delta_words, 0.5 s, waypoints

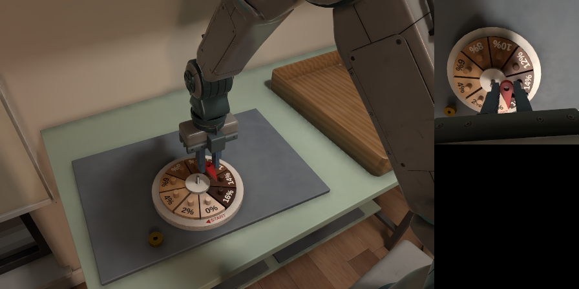R -5 548 519, 0 100 0, 90 0 44, 23. Base. Camera 639, 2 69 73, 100 -3 0

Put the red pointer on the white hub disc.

R left 24 down 5 near 16 tipaway 0 close 11 B500500500
